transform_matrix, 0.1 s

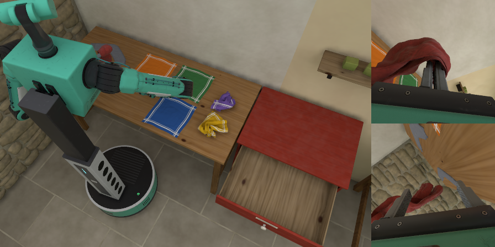R 468 -64 953, 35 88 -32, -48 -12 -87, 90. L 468 112 1170, 87 -50 1, -29 -49 82, 4. Base. Camera -537 -849 2385, 48 20 -85, 34 -94 -4
right matrix: 0.802 -0.481 0.354 0.468 -0.460 -0.120 0.880 -0.064 -0.381 -0.868 -0.318 0.953; gripper: 0.090
left matrix: 0.401 -0.292 0.869 0.468 0.719 -0.487 -0.495 0.112 0.568 0.823 0.014 1.170; gripper: 0.004
base: 0.000 0.000 0.000

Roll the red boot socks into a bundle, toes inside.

right matrix: 0.802 -0.481 0.353 0.468 -0.460 -0.121 0.880 -0.065 -0.380 -0.868 -0.318 0.953
left matrix: 0.465 -0.213 0.859 0.471 0.670 -0.550 -0.499 0.115 0.579 0.808 -0.113 1.174; gripper: 0.000
